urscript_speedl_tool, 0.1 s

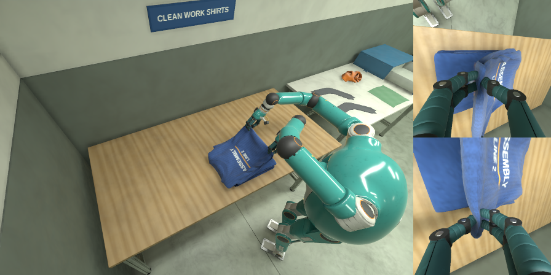R 307 895 846, -39 91 -12, -81 -40 -43, 2, tips 0 -17 145, 12 3 146, -12 2 147. L 407 896 664, -37 92 -14, -82 -40 -42, 2, tips 0 5 144, 12 -13 146, -12 -13 146. Base. Camera 1099, 3 76 65, 100 -4 0

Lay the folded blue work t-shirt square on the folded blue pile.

speedl(in_tool([0.005, -0.072, 0.018, -0.11, 0.01, 0.01]), a=5) # right
rq_move(255) # right
set_thumb([0.000, 0.000, 0.000]) # right
set_index([0.000, 0.000, 0.000]) # right
set_middle([0.000, 0.000, 0.000]) # right
speedl(in_tool([0.002, -0.072, 0.019, -0.15, 0.01, 0.01]), a=5) # left
rq_move(255) # left
set_thumb([0.000, 0.000, 0.000]) # left
set_index([0.000, 0.000, 0.000]) # left
set_middle([0.000, 0.000, 0.000]) # left
set_base([0.000, 0.000, 0.00])
